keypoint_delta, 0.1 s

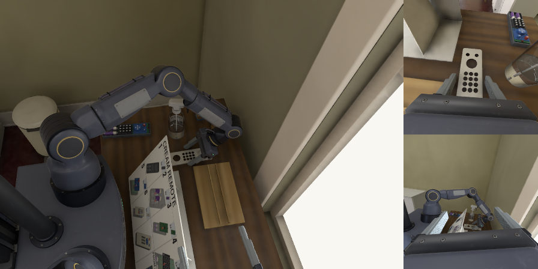R 64 582 143, -26 10 96, 93 -22 28, 110. L 28 1050 603, -69 71 -16, -23 0 97, 68. Base. Camera 1069, 6 83 56, 100 -7 0

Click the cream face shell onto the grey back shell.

R500500500500500500500500500 L500500500505500480495500520 B500500500
